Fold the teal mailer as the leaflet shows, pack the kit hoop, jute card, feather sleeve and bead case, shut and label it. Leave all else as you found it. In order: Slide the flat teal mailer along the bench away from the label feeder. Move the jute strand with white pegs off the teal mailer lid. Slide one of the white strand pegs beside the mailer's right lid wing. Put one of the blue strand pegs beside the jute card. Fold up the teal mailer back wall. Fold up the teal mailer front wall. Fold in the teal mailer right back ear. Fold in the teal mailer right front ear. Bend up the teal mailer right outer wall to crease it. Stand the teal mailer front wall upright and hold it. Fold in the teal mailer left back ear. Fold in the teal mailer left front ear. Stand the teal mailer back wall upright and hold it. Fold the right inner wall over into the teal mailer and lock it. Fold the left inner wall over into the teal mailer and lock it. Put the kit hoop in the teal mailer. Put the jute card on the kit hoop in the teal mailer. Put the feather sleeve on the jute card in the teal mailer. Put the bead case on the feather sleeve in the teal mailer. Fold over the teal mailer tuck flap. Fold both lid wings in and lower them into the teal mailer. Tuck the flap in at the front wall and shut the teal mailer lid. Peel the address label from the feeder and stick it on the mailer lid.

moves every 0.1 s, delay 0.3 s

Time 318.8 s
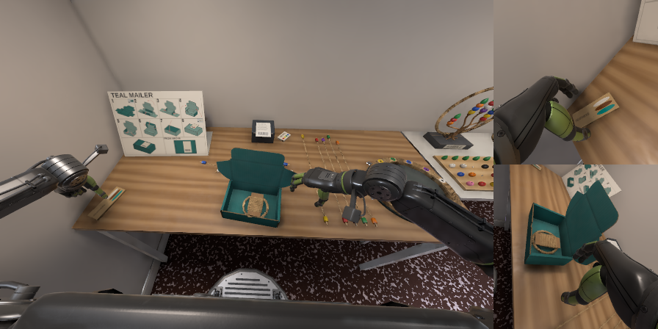C550 R554618324493599509429489569072t515503624i524590625m506590625r490541565l478539559e630581252 L364630328498600500594502467074t515498624i523409625m506409625r490460566l478461560e370560248 E502550

R536497517502517502500
R522498510502510501500
R508499503501504500500
hold
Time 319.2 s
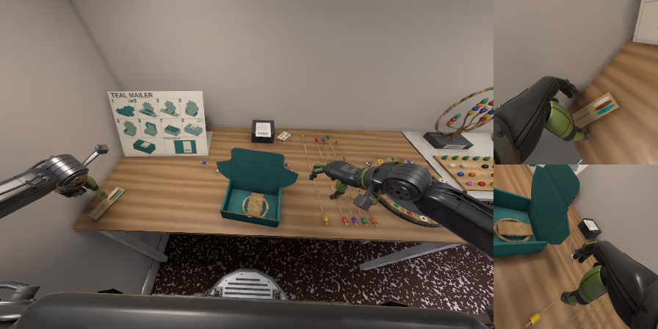C550 R571617332491599514450483585072t515503624i524590625m506590625r490540566l478539559e634573245 L364630328498600500594502467074t515498624i523409625m506409625r490460566l478461560e370560248 E502550

hold
hold
hold
R500500499
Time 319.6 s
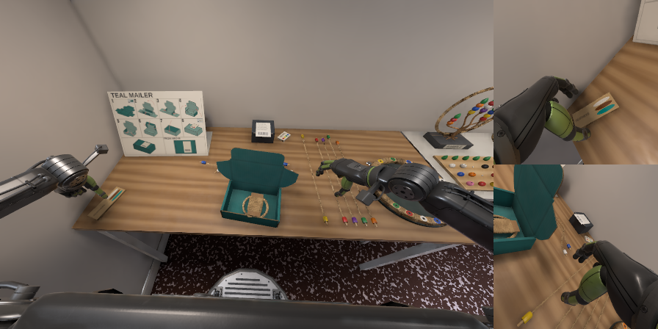C550 R573617333492598515453483587072t514503624i524590625m506590625r490540566l478539559e634572245 L364630328498600500594502467074t515498624i523409625m506409625r490460566l478461560e370560248 E502550

hold
R500500499
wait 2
L496516500
L492532501
L493535501
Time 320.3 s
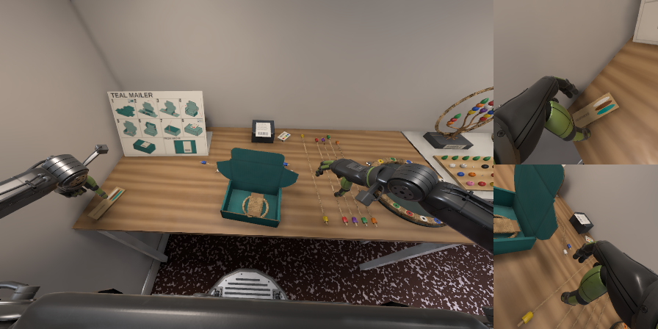C550 R572617333492598515453483587072t514503624i524590625m506590625r490540566l478539559e634572245 L364630328498600500594502467074t515498624i523409625m506409625r490460566l478461560e370560248 E502550

L495527501
L498521500501500500500
L500518500
L501516500
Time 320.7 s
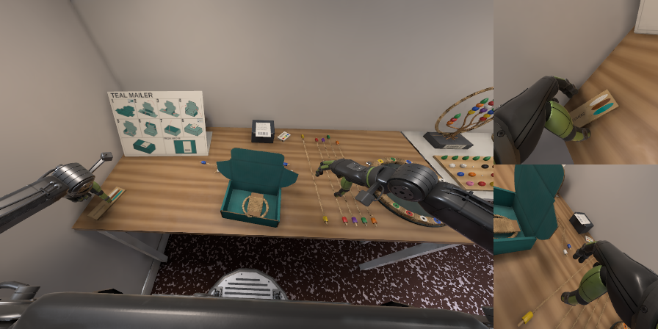C550 R572617333492598515453483587072t514503624i524590625m506590625r490540566l478539559e634572245 L361642329498600500594502467074t515498624i523409625m506409625r490460566l478461560e372570249 E502550

L501515500
L501509499
hold
hold
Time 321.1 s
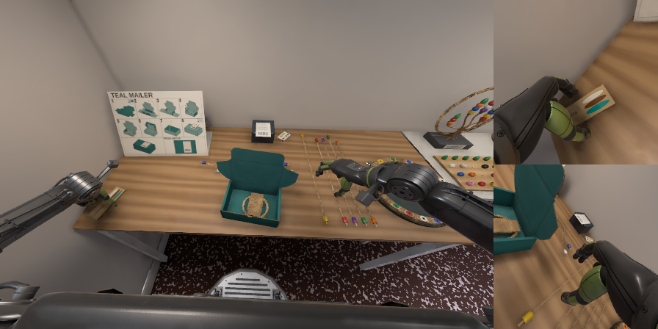C550 R572617333492598515453483587072t514503624i524590625m506590625r490540566l478539559e634572245 L361650329498600501594502467074t515498624i523409625m506409625r490460566l478461560e374576249 E502550

Lt501499500
Lt501499501
L500500499
L500499499t501498501
L501499499
Lt500496500i500505500m500505500
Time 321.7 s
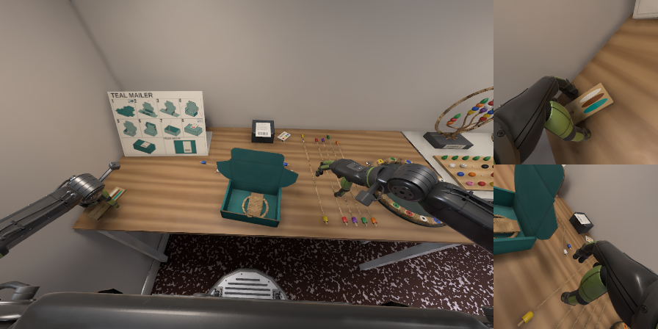C550 R572617333492598515453483587072t514503624i524590625m506590625r490540566l478539559e634572245 L361651329499600501594501467075t515498625i523409625m506409625r490460566l478461560e374576249 E502550

hold
Li500505500m500505500
Lt500497500i500505500m500505500
Lt500496500i500505500m500505500
Li500505500m500505500
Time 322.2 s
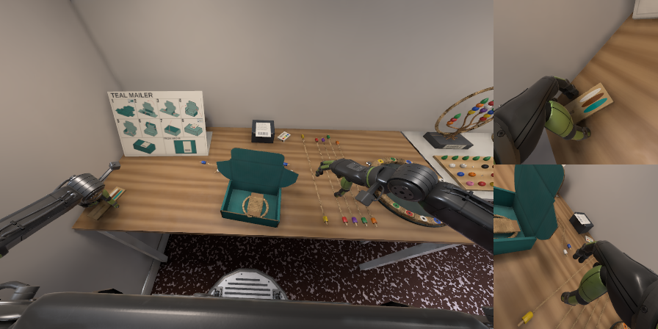C550 R572617333492598515453483587072t514503624i524590625m506590625r490540566l478539559e634572245 L361651329498600501594502467068t515496625i523413625m506413625r490460566l478461560e374576249 E502550

Lt500496500i500505500m501505500
Lt500496500i500505500m501505500
Lt500496500i500505500m500505500
Lt500495500i500505500m500505500
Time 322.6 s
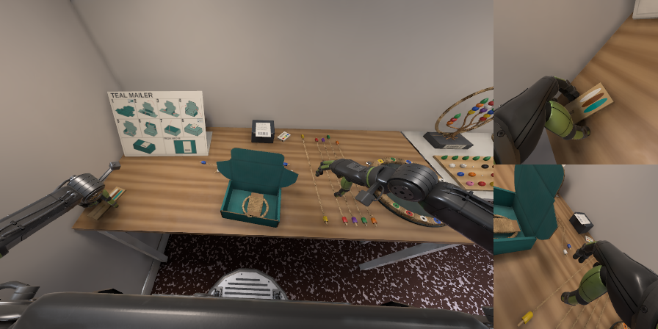C550 R572617333492598515453483587072t514503624i524590625m506590625r490540566l478539559e634572245 L361651329498600501594502467061t515494625i523419625m506419625r490460566l478461560e374576249 E502550

Li500505500m500505500
Lt500495500i500505500m500505500
Lt500495500i500505500m500505500
Lt500499500i500505500m500505500
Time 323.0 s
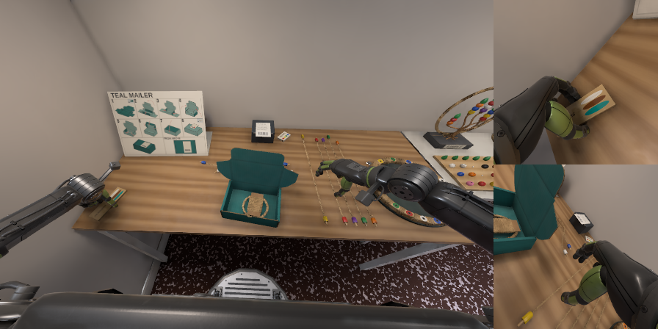C550 R572617333492598515453483587072t514503624i524590625m506590625r490540566l478539559e634572245 L361651329498600501594502467052t515492625i523425625m506425625r490460566l478461560e374576249 E502550

Lt500496500i500501500m500501500
Lt500491499i500502499m500501499r500500498l501500498
Lt501485499i500503499m500503499r500500497
Li500504499m500504498r500500497l501499497
Lt501486499i499507499m499507498r500500497
